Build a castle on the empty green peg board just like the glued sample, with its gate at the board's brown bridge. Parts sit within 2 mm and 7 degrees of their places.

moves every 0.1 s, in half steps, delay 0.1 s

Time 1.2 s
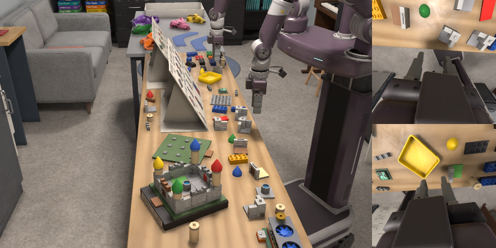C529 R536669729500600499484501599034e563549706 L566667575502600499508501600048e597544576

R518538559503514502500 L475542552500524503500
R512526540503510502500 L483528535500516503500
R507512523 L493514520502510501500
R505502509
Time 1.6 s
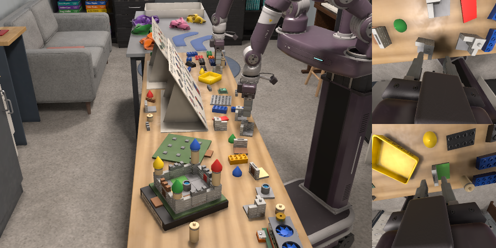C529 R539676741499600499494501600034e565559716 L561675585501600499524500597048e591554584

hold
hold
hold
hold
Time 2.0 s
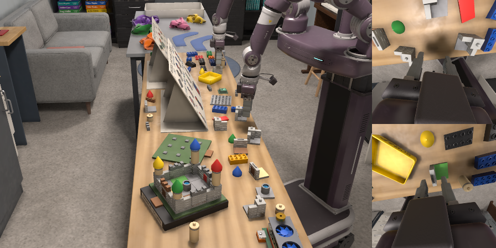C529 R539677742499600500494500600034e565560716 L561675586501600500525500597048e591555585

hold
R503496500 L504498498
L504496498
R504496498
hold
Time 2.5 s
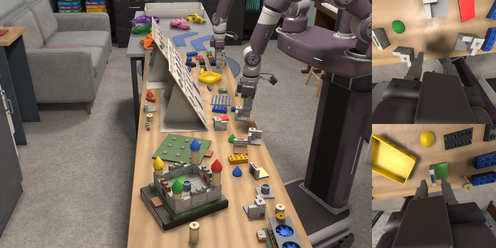C529 R539676742499600500494500600034e565559716 L561675586501600500525500597048e591554585

hold
R501512498500502500492 L507498485
R500526497 L513498467502498501500
R500536497501502498500 L523500444502496501500
R501538498501502498492 L528500428500494500500
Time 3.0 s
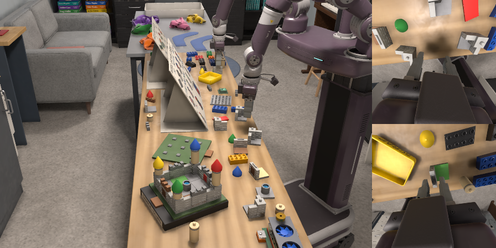C529 R539679741499600500494500600026e564562717 L562675582500600500524500597048e591554582

R503530500500500500500 L526498427499494502500
R503518500 L523498437499494502500
R503508500 L518498453
L513500470498498499500
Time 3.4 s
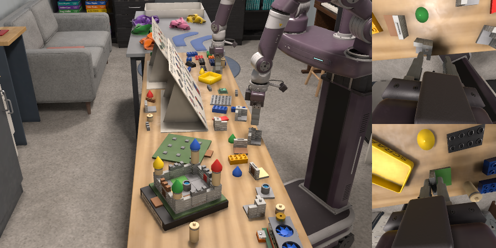C529 R539686741500600500495500600018e563568718 L567675568499600501520499598048e593552572

L508500483
hold
hold
R503496500500500500482
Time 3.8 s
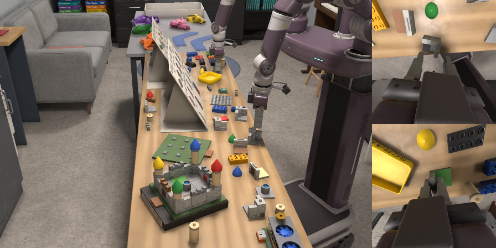C529 R539687741500600500495500600018e563568718 L569675564500600500519500598048e594552569

hold
hold
hold
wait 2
R503476500 L502516501500500500492
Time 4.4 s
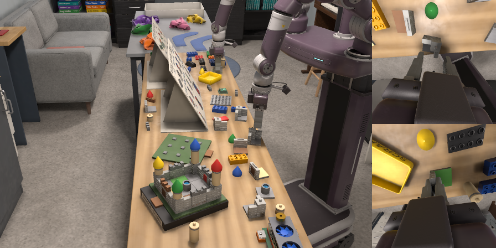C529 R539687741500600500495500600011e563568718 L569675564500600500519500598048e594552569

R503450500 L502534501
R504424495 L503544500
R504412485498502499500 L501546498502500501492
R507426458 L501538498
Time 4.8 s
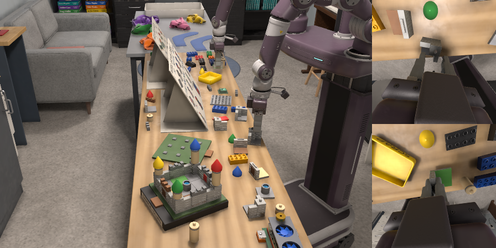C529 R539677741500600500495500600011e564560716 L569682564501600500519500598040e592558569

R510450427498504499500 L503524500
R514468400 L503510500
R517474382498504499500
R518476375498506499500
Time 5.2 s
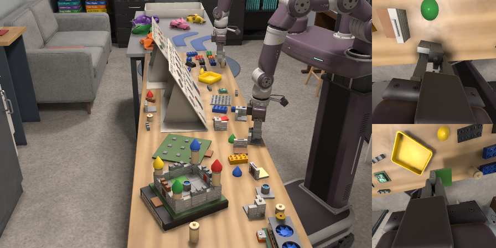C529 R541666727500600500497500600011e566547706 L569688564500600501519499598032e590563568

R520476372498506499500 L501498498500500500468
R520476372497506500500
R519476373497504500500
R519478376498504499500
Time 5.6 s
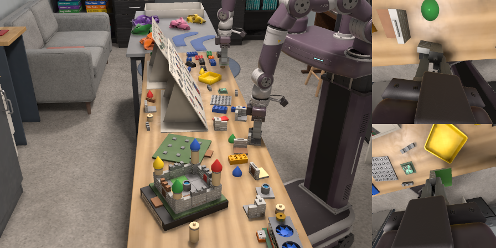C529 R544661700500600501502499600011e565538690 L568688564501600501519499598025e590563568

R521478375498506499500
R519476373497506500500
R519478373497504500500
R519478373497504500500
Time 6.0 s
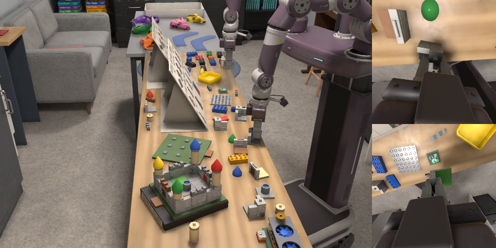C529 R548656674500600501505499600011e566532671 L568688564501600501519499598025e590563568

R518478375498506499500
R518478378498506499500
R517478382496504499500
R515482405496504499500
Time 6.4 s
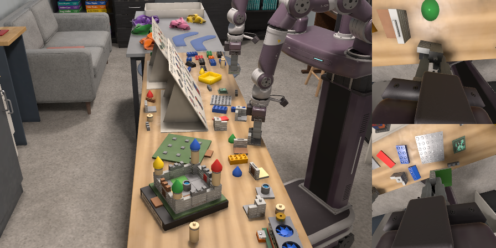C529 R551652647500600502509498600011e572528652 L568688564500600501519499598025e590563568

R512488436
R506494466
hold
hold
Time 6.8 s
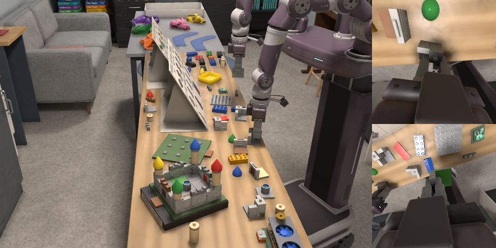C529 R554649632501600500511500599011e575527644 L568688564500600501519499598025e590563568

L502498501
hold
hold
L503478500
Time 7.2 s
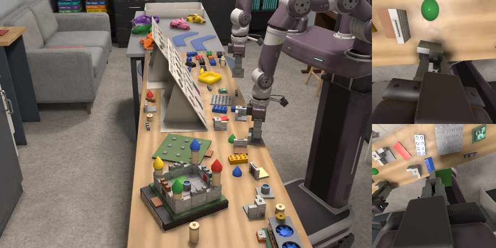C529 R554649632501600500511500599011e575527644 L568688564500600501519499598025e590563568

L503456500
R503498500 L503430500
L503414500500498500500
L501422498500488500500
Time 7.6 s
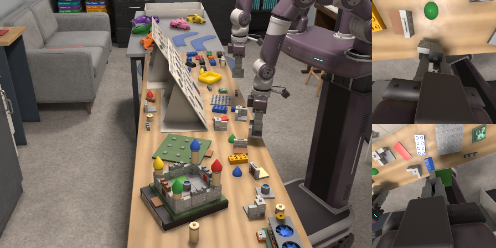C529 R554649632501600500511500599011e575527644 L568677564500600500519500598025e593556569

L498446499500476497500
L492468497500460497500
L488482493501446498500
L486490492502436501500
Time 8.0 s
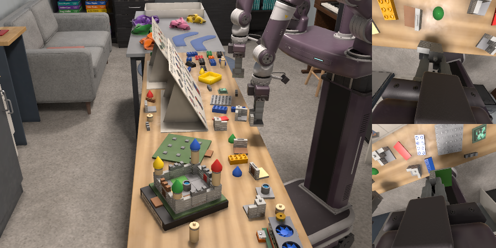C529 R554649632501600500511500599011e575527644 L567666563500600500496500600025e597546570

L485490493500432500500
L485488493500434500500
L485488493500434500500
L485490493499432502500
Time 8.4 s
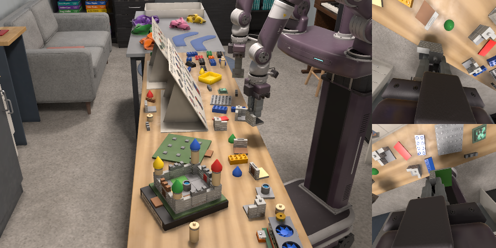C529 R554649632501600500511500599011e575527644 L563664562501600500449500586025e597546569

L486490492499432502500
L486490492502436501500
L488490493502440501500
L491492495500452500500
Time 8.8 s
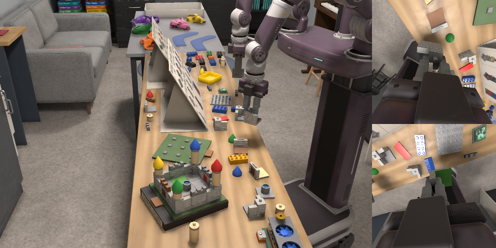C529 R554649632501600500511500599011e575527644 L560663560500600500414500551025e597546569

L494494498500466500500
L498496499500484500500
hold
L503498500499500502500
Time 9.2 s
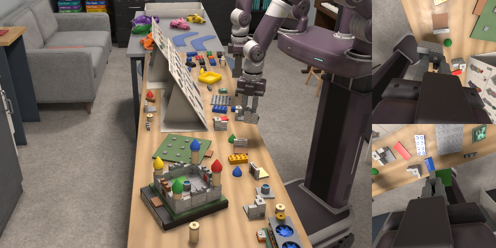C529 R554649632501600500511500599011e575527644 L558662559501600500405501532025e596546568

hold
L502498501500500500500
hold
hold
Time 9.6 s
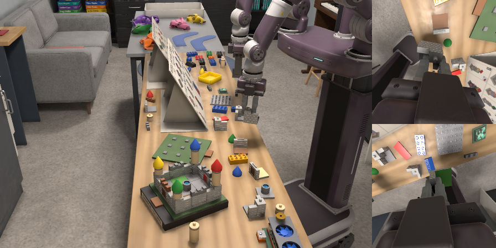C529 R554649632501600500511500599011e575527644 L558662559500600500405500532025e596546568

L503498500
B507503498
B519508496
B531513493
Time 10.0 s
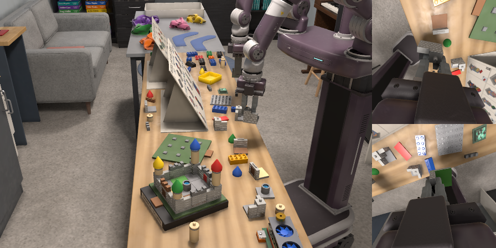C529 R553649631500600499511501599011e575527643 L557661559500600499405500533025e596546568

B542517490
B551520488
B556523487
B556523487
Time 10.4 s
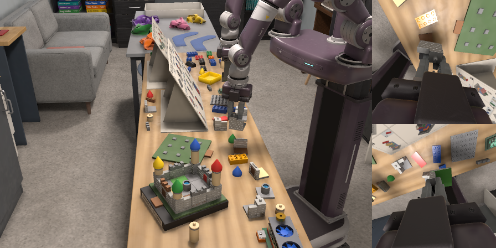C529 R539649617501600500514500599011e563527631 L542662545500600500406500535025e582546555

B555522487
B549520488
B541517490
B530512493
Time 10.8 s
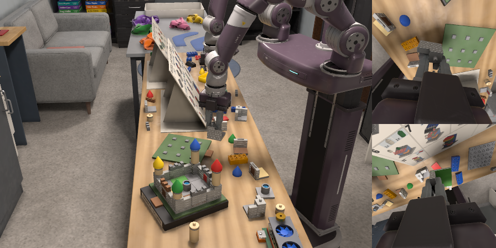C529 R523649602501600500518500598011e548527615 L523662530500600500408500539025e564546538

B517507496
hold
hold
hold
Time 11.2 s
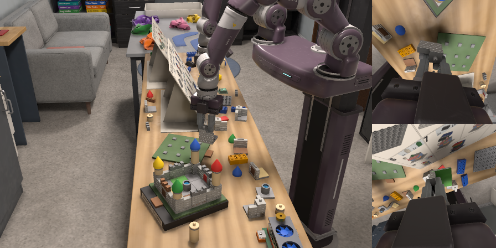C529 R519649598501600500519500598011e542527609 L518662526500600500408500540025e557545532

hold
hold
hold
hold
